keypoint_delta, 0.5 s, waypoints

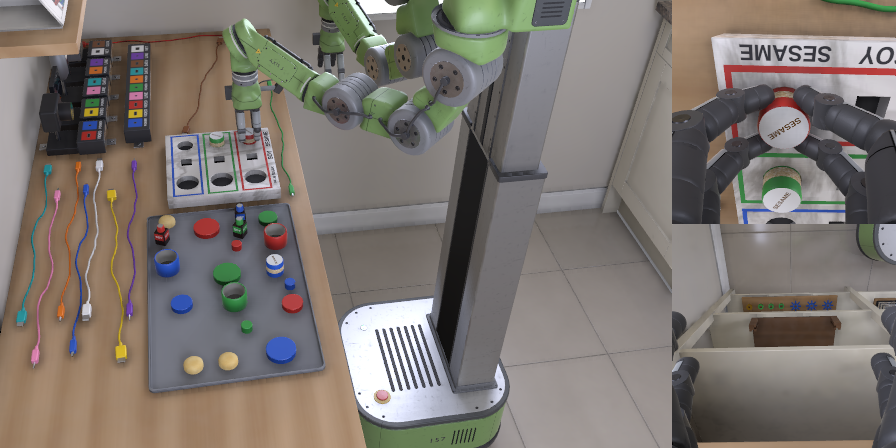R 17 1161 1960, 0 100 0, 17 0 -98, 126, tips 18 -74 147, 18 74 147, -18 74 147, -18 -74 147. L -184 1106 1585, 1 100 0, 18 0 -98, 12, tips 19 13 146, 18 -14 146, -18 -14 146, -18 15 146. Base. Camera 1157, 2 66 75, 100 -3 0

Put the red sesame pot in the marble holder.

R500500500500500500500500500 L501506500500500495498500504t500501500i500499500m500499500r500501500 B500500500
